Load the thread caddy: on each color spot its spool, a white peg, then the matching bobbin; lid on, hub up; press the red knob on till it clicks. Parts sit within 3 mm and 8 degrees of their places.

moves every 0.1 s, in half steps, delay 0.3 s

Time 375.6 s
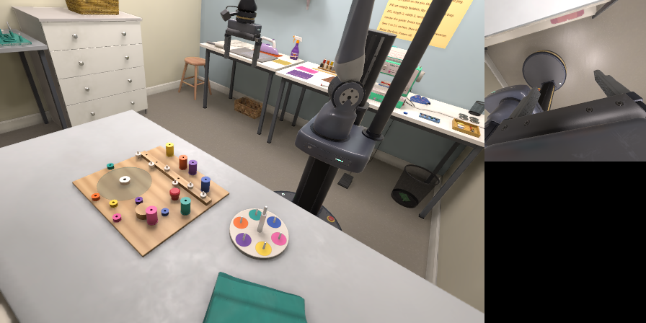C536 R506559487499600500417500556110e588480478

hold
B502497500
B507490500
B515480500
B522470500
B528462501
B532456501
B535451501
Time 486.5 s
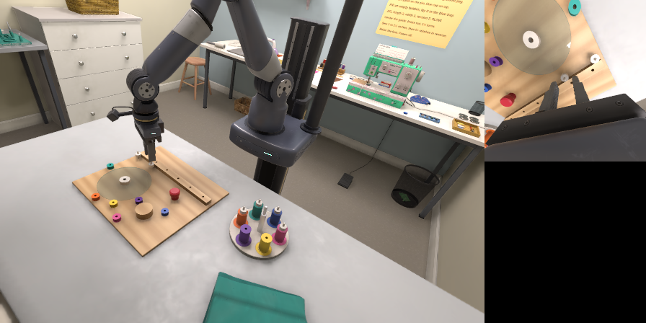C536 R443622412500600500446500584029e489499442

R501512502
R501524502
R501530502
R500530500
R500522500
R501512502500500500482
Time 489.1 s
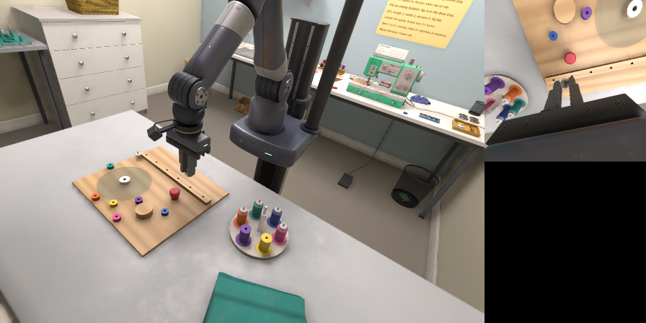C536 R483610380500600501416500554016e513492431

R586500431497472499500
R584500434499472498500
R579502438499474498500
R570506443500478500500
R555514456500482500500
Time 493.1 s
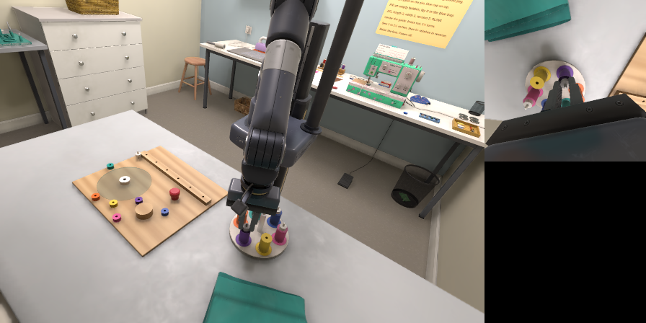C536 R520621350500600500401500515023e529503410

R501486502
R499472503
R491460511498502501500
R477454520500506500500
R457460536500514500500
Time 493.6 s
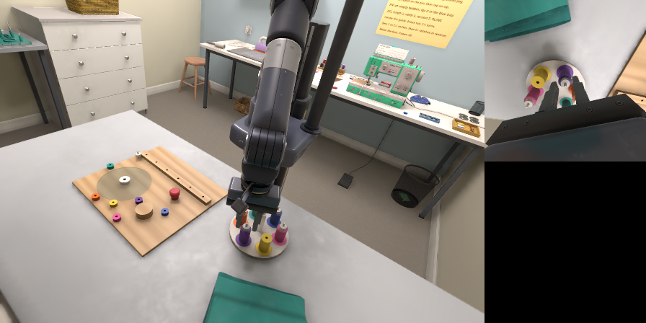C536 R520618350500600500401500515029e529502411

R439474553500520500500
R426488562500524500500
R420496568500526500500
R417498570500526500500
R417498570500526500500
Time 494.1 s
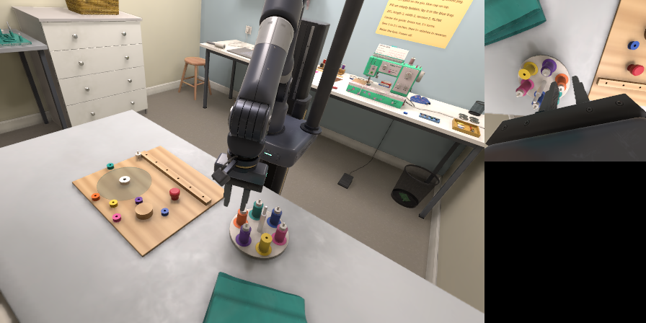C536 R507610360500600500404500529029e524495421

R418500569500526500500
R419500566500526500500
R417498567501524502500
R418498569501524502500
R418500569501526502500
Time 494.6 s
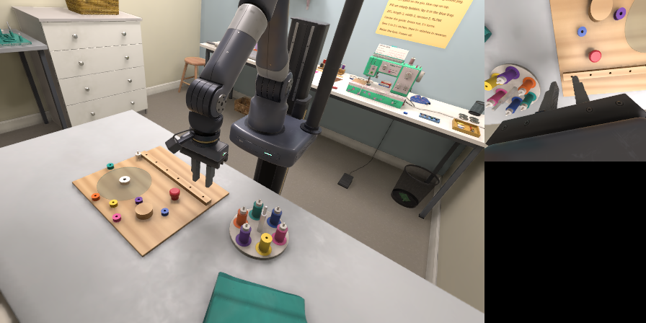C536 R485610378501600499415501552029e514491431

R417500567500526500500
R419500566500526500500
R420500568501526502500
R418500569501526502500
R419500566500526500500
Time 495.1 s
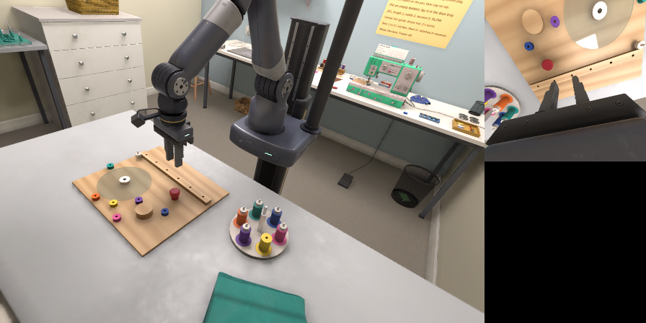C536 R462610396501600499429501571029e504491439

R417502567500526500500
R419508566501526502500
R427520561501522502500
R439530553501520502500
R457536536501514502500
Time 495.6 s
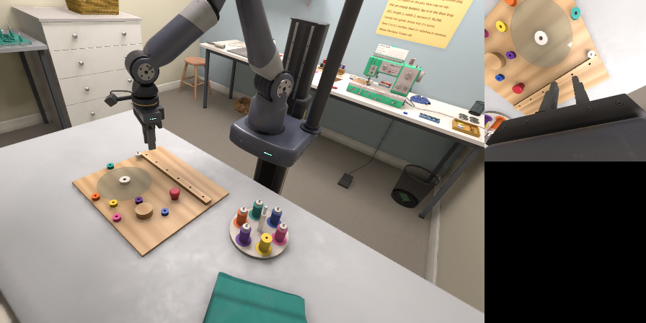C536 R440611415500600499449501586029e493494446

R476538521500508500500
R488532511500504500500
R496522505
R499510503
R501504502
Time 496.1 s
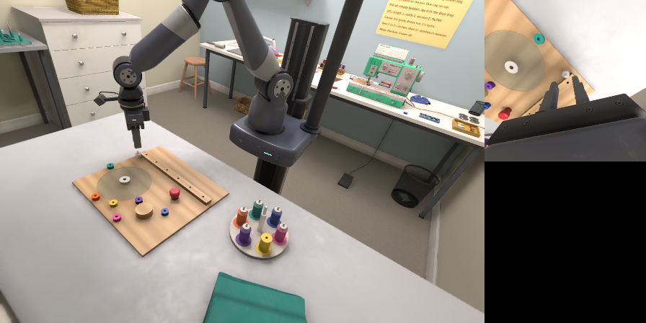C536 R429621424501600500459501591029e483501448

hold
hold
hold
hold
hold
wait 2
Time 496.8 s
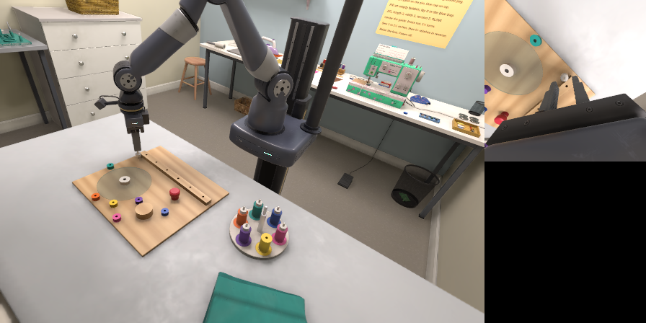C536 R429622424500600500459500591029e482502448

R502498499
R503498498
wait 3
R500512500
R500524500
R501530502
R501528502
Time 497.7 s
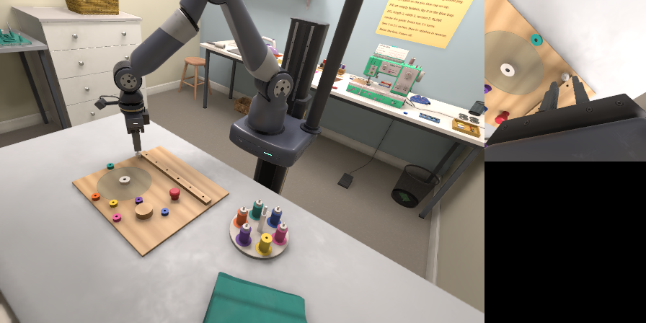C536 R429622423500600500459500591029e482502447

R501522502
R500514500500500500482
R500506500
hold
R503500501
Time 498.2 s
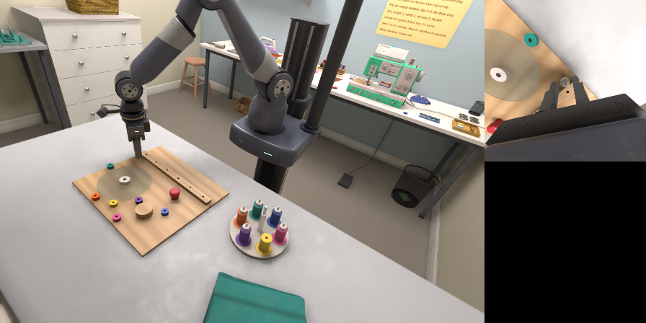C536 R429629423500600500459500591029e478506446

hold
R501500502500500500494
R501500502
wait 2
R501486502
R503470501
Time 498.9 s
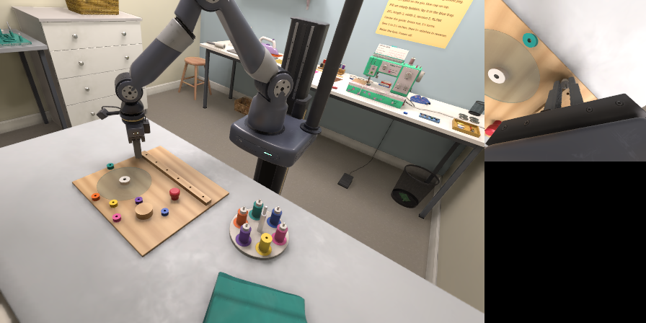C536 R429630423500600500459500591016e478506446

R505450497
R512438492500496500500
R529432478500490500500
R550434464500486500500
R568448450500480500500
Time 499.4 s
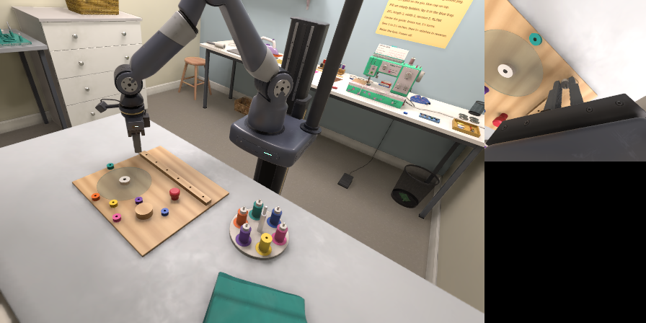C536 R431618422500600500457500590016e483501447

R580464439500476500500
R585480436500474500500
R586490435499474498500
R586496435499474498500
R588500434499474498500
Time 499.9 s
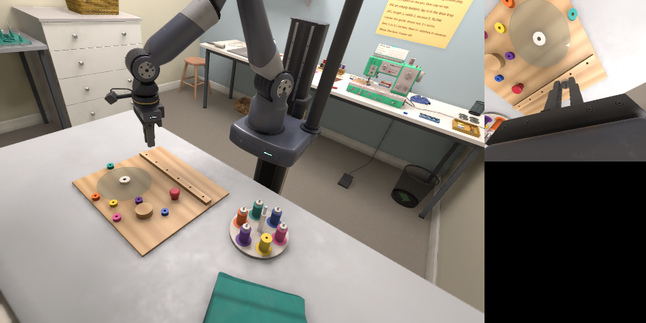C536 R451608407499600500440500580016e499492444

R588500434500472500500
R588500434500472500500
R586498435499474498500
R586498435499474498500
R586498435499474498500
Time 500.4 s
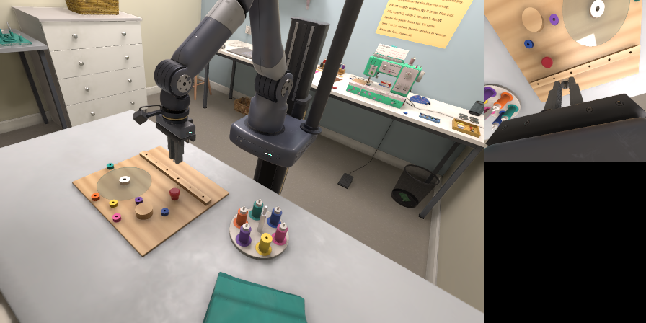C536 R475608388499600500421499562016e510490437

R586500435499474498500
R586500435499474498500
R586500435500472500500
R585498433500472500500
R585498433499474498500
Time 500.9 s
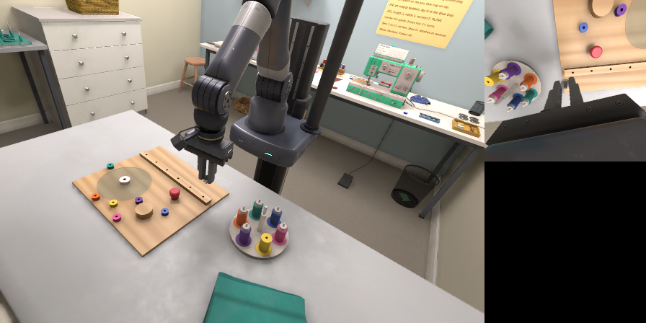C536 R499608370500600500409500540016e520491428

R586498435499474498500
R586502435499474498500
R580508439497476499500
R569514449497478499500
R550522464499484498500
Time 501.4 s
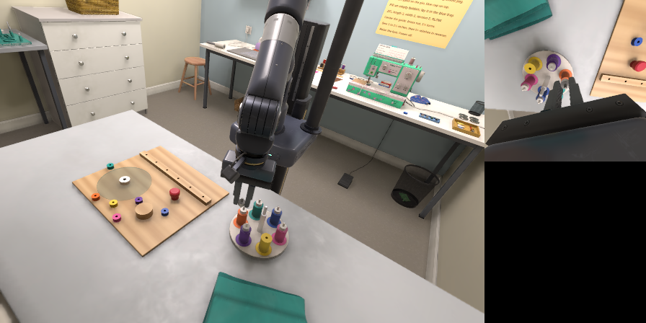C536 R520608354500600501402500519016e530496418

R534528475500490500500
R517526486500494500500
R505518497
R499510503
hold
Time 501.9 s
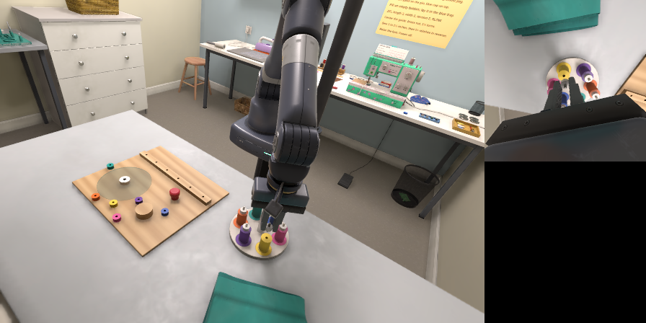C536 R533614344500600500400500505016e536502410

R499500503
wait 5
R498498504
hold
hold
hold
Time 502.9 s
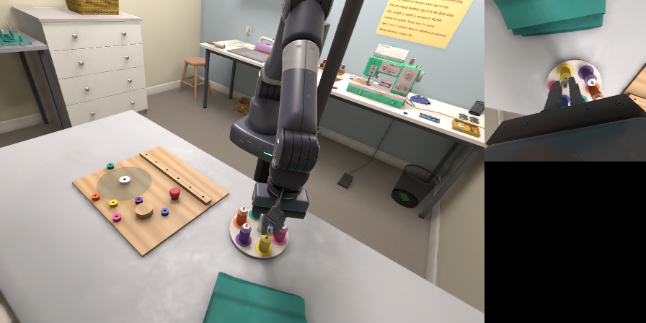C536 R533616344500600500400500505016e536503409

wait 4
R499502503
R499508503
R499510503
R499510503
R499510503
R498510501
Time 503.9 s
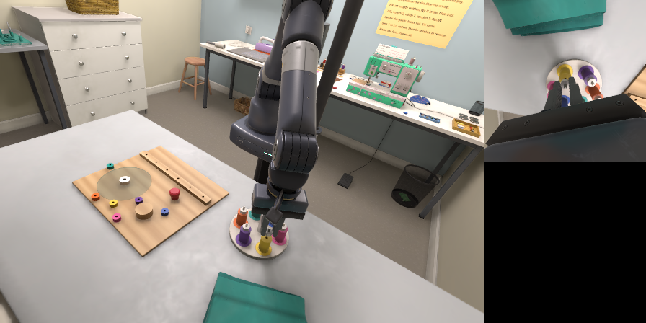C536 R533617344500600500400500505016e536504408

R498510501
R499510503
R499506503
hold
hold
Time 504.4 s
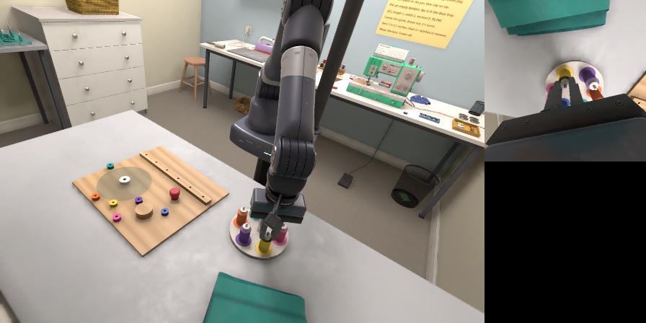C536 R533621344500600500400500505016e535505407

R499500503500500500513
hold
hold
hold
R498494501
R498480501
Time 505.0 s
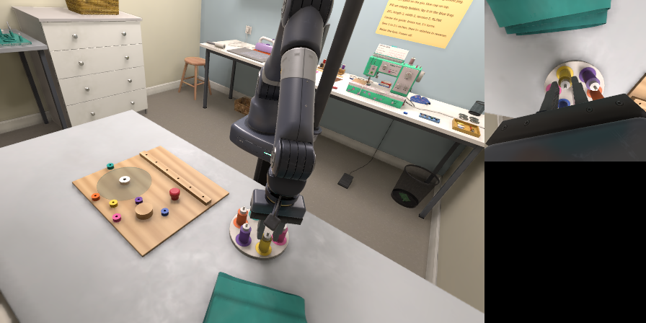C536 R533621344500600501400500505029e535505407

R495466503499502498500
R487454509499508498500
R473452518500514500500
R455464526500524500500
R442480532500530500500
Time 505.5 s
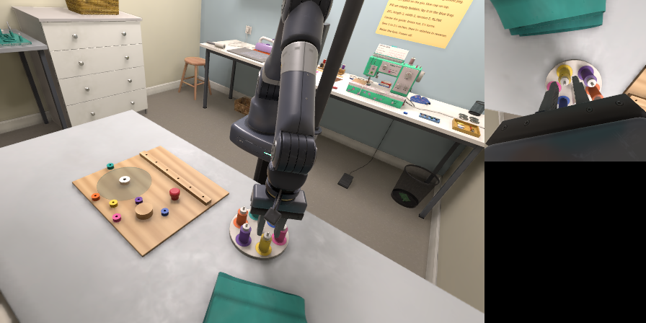C536 R532615345501600500400501508029e535502410

R435492536500534500500
R433496537500536500500
R432498538501536502500
R432498538501536502500
R433498537500538500500
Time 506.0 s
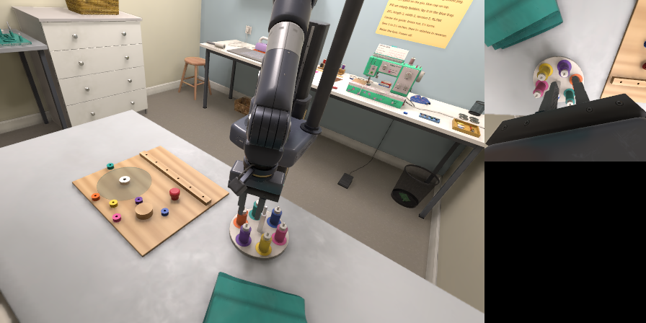C536 R517610353501600500406501535029e528497417

R433500537500538500500
R433498537498536501500
R432498538499536503500
R432498538501536502500
R433500537500536500500
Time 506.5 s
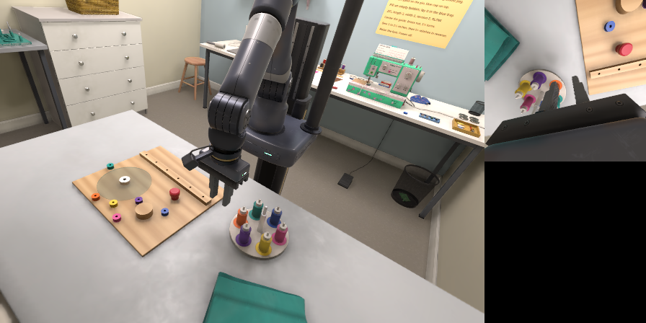C536 R498610362501600500424501565029e520495422

R433500537500536500500
R433500537500536500500
R433500537500536500500
R433498537500536500500
R433498537501536502500
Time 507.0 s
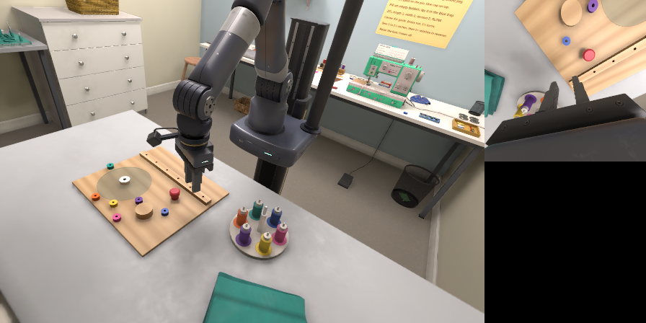C536 R480610372500600500450501587029e511495427

R432498536501538502500
R432498536500536500500
R433500537500536500500
R433500537501536502500
R435500536501536502500
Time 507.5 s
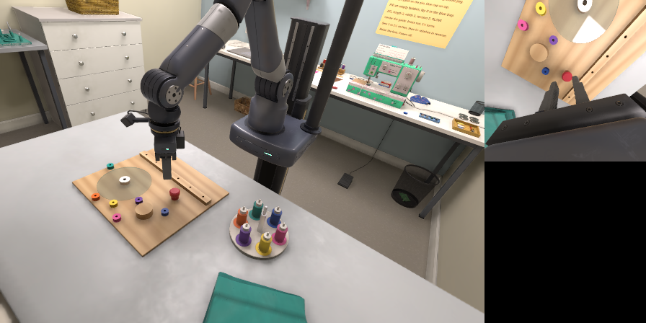C536 R461610382501600500483500599029e503496431

R435498536500536500500
R433498537500536500500
R433500537501536502500
R433504537501536502500
R434508534498536501500
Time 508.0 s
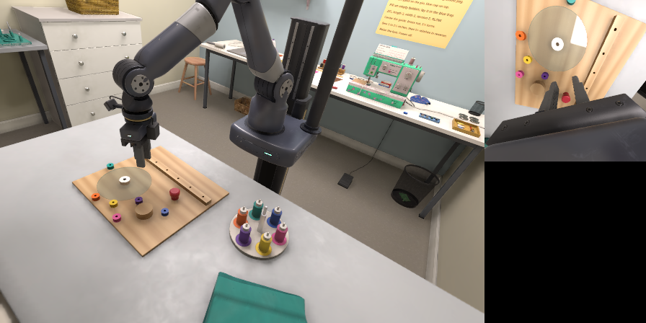C536 R443610392501600500517500598029e493499435

R434510534498536501500
R433516537500536500500
R435526536501536502500
R442538532501532502500
R453546527500526500500
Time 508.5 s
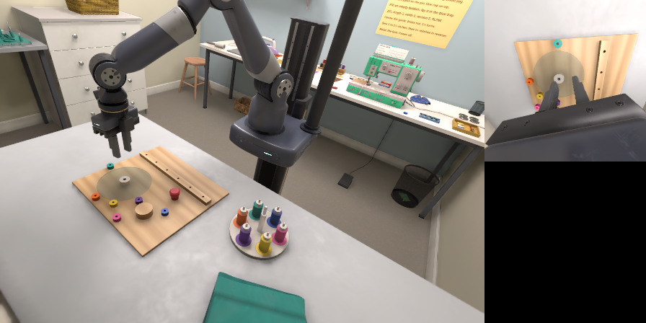C536 R425612401501600500550500587029e483505438

R467548519500518500500
R482542512501512502500
R493530504
R499518503
R501508502498500501500
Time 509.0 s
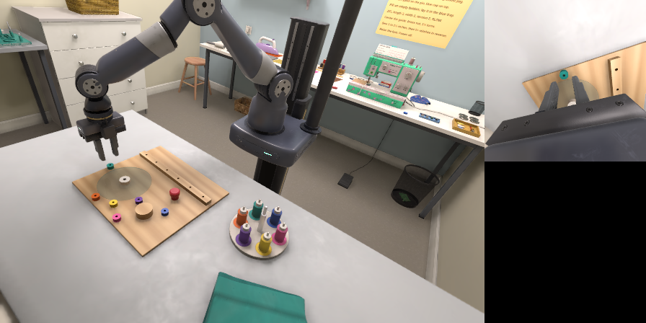C536 R413624407501600500568499574029e473515439

hold
hold
hold
hold
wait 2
R503498501
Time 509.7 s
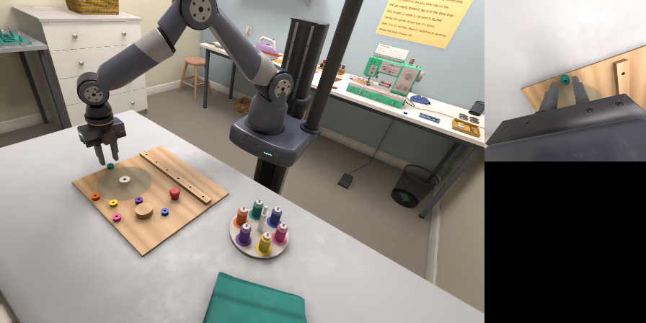C536 R413627407500600500568500573029e472517439

hold
R503500501
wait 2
R500506500
R500516500
R501522502
R501522502
R501514502
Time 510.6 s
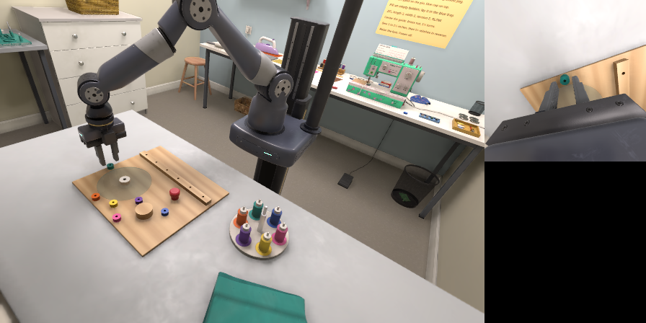C536 R413628407500600500568500573029e472518438

R501508502500500500484
R503504501
hold
R501500502
hold
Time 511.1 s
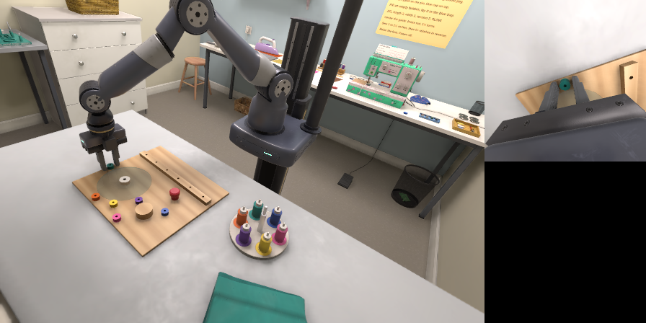C536 R413633407500600500568500573021e470520438

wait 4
R500490500
R503478501
R506456498500498500500
R512438497500492500500
R531426492500484500500
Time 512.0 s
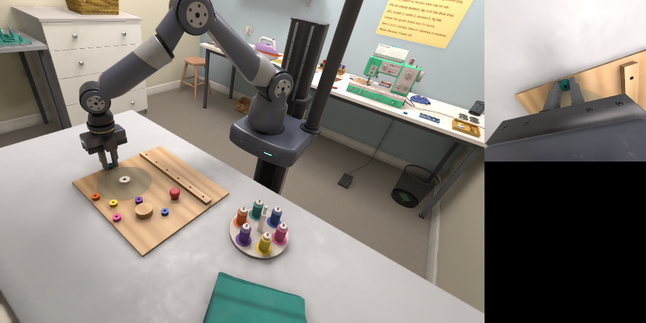C536 R413632407500600500568500573019e471519438

R549428487500474500500
R563440482500466500500
R567456482500464500500
R570470479499462498500
R572480478499462498500
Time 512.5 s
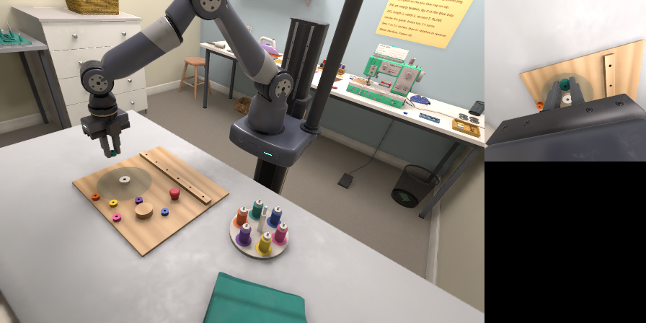C536 R423614404500600500553500585019e482506439

R570488479500462500500
R572492481502462499500
R570494479502462499500
R570496479499462498500
R569498481499462498500
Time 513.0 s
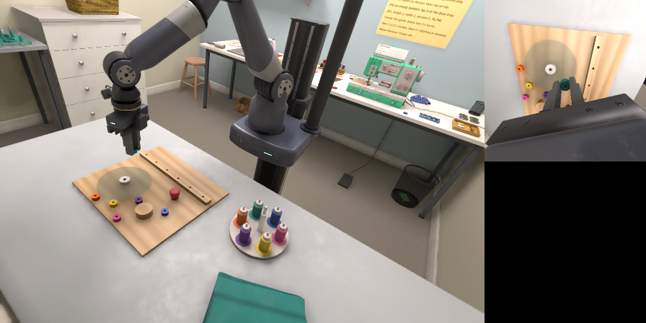C536 R442609398500600500520500598019e494497439

R569498481500462500500
R570500479500462500500
R570500479499462498500
R569498481499462498500
R569498481500462500500
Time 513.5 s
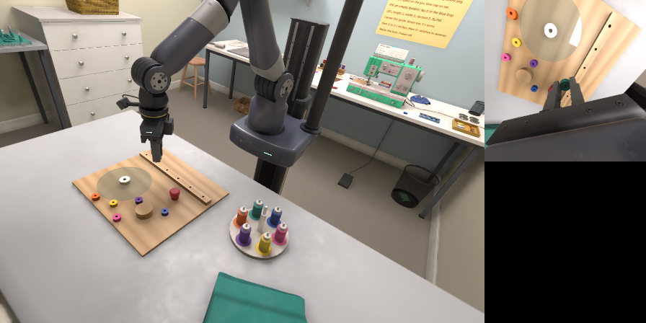C536 R459608393500600500487500599019e504492437

R570498479500462500500
R572498481499462498500
R569500481499462498500
R569500481500462500500
R570498479500462500500
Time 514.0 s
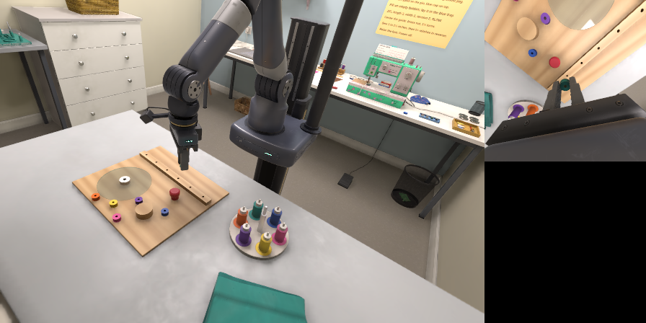C536 R478608387500600500453500588019e513489436

R570498479499462498500
R569500481499462498500
R569500481500462500500
R569498481500462500500
R569498481499462498500
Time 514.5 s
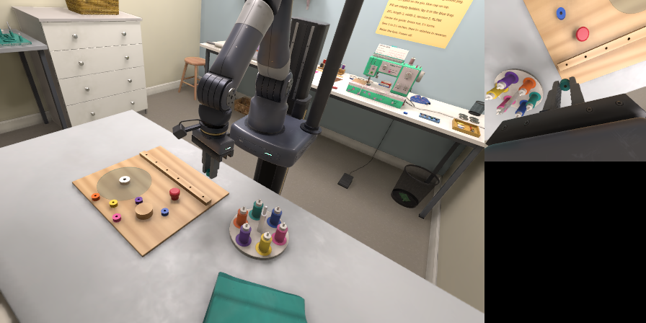C536 R497608381500600500425500566019e522488434

R569500481499462498500
R568502479499464498500
R563504479500466500500
R557508484500468500500
R545512489499474498500
